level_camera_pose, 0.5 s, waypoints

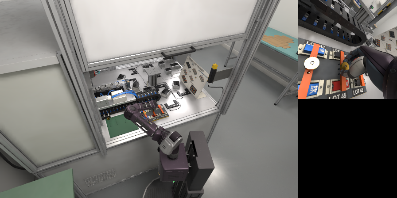R 37 1188 1090, 1 100 0, 16 0 99, 23, tips 13 20 105, 20 55 106, 5 56 105, -9 34 55, -18 33 50. Base. Camera 1252, 0 69 72, 100 0 0
R509797523501600500516500599023t500500500i500500500m500500500r500500500l500500500 B500500500

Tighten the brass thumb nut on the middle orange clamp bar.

R509797522500600500517500599003t503529489i498486495m499487494r500500497l501500498
